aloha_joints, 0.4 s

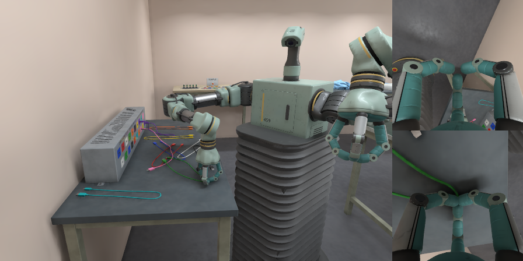R joints 85 27 -95 118 -130 103 143, 406 -79 0, 0 0 -100, -10 100 0, 0, tips 0 -6 132, 7 4 133, -7 5 133. L joints 132 73 -101 119 -129 125 20, 420 410 269, 35 13 -93, 87 32 38, 12, tips 0 14 132, 12 -7 132, -12 -7 133. Torso joints 272. Base. Camera 959 586 487, -57 -76 -30, -80 60 -2
[2.312, 1.272, -1.761, 2.078, -2.253, 2.186, 0.352, 0.09, 0.000, 0.014, 0.132, 0.012, -0.007, 0.132, -0.012, -0.007, 0.133, 1.483, 0.478, -1.662, 2.056, -2.265, 1.796, 2.499, 0.00, 0.000, -0.006, 0.132, 0.007, 0.004, 0.133, -0.007, 0.005, 0.133, 0.272, 0.000, 0.000, 0.000]

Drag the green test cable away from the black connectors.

[2.312, 1.272, -1.761, 2.078, -2.253, 2.186, 0.352, 0.09, 0.000, 0.014, 0.133, 0.012, -0.007, 0.133, -0.012, -0.007, 0.133, 1.494, 0.480, -1.654, 2.060, -2.255, 1.804, 2.495, 0.12, 0.000, 0.012, 0.116, -0.017, -0.009, 0.107, 0.017, -0.010, 0.107, 0.272, 0.000, 0.000, 0.000]
